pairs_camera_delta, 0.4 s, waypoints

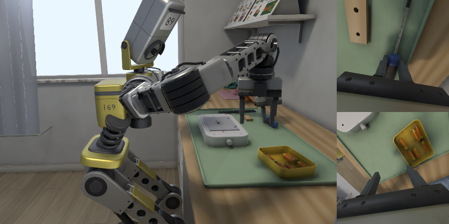R 254 22 726, 3 96 27, 97 5 -25, 70. L 464 38 1171, 12 97 21, 99 -12 -5, 27. Base. Camera 383, -2 -96 -27

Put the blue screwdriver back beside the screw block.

L: position x=+0 y=+0 z=-1 rotation rx=+0.0 ry=+0.1 rz=+0.0 grip=+15 | base forward=+0 left=+0 turn_left=+0.0
